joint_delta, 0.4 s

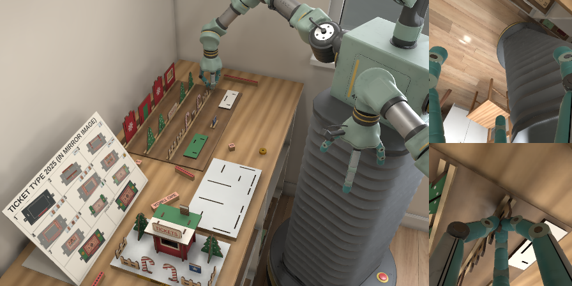R joints 56 109 -110 83 -78 48 8, 91 -716 43, 0 0 -100, -50 87 1, 0, tips 0 -10 146, 6 4 145, -4 4 145. L joints 99 27 -74 134 -112 122 -22, 310 89 317, 0 0 -100, 0 -100 0, 142, tips 0 82 147, 71 -41 147, -71 -41 147. Torso joints 395. Base. Camera 1051 421 1053, -48 -56 -67, -76 65 0

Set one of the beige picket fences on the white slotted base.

R462559632564423606514544t500533475i465479463m534479462 L499501500501499499500500 B500500500
